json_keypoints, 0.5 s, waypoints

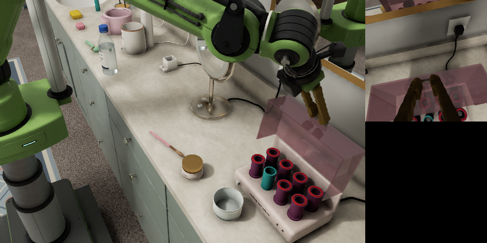R 700 696 279, 0 53 -85, 100 0 1, 14. Camera 1092 135 758, -68 36 -63, 48 88 -1
{"arm": {"points": [699.1, 633.4, 380.8, 682.6, 696.4, 278.6, 716.9, 696.4, 278.8]}}

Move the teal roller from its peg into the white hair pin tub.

{"arm": {"points": [694.9, 600.9, 389.6, 666.0, 667.1, 288.6, 729.3, 664.4, 288.7]}}
